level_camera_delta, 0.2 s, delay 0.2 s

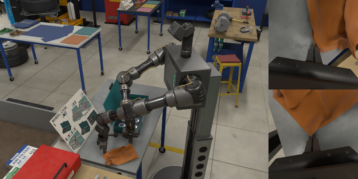R -46 1316 1329, 0 100 -1, -100 0 6, 2. L -225 1315 1246, 0 100 0, 2 0 -100, 2. Base. Camera 2168, -1 54 84, 100 2 0

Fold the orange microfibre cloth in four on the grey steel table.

R499500499500500500501 L499501500500500500501 B500500500
